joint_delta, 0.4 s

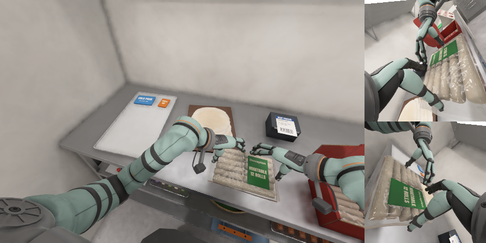R joints 23 49 -19 129 83 -71 16, 409 -134 1015, 18 25 -95, 54 79 31, 81, tips 11 -11 103, 18 89 104, 3 90 106. L joints 31 15 -29 122 64 -94 28, 409 -22 1015, 17 -24 -95, -52 80 -30, 81, tips 13 13 102, 18 -89 104, 3 -90 105. Torso joints 309. Base. Head 19 41. Camera 105 25 1442, 67 25 -70, 32 -95 -2

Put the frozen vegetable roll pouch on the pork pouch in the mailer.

R502492494506484498521492t514525504i500501499m500500500 L498492496501487501511493t514477504i500500500m500500500 B500489500 E499500
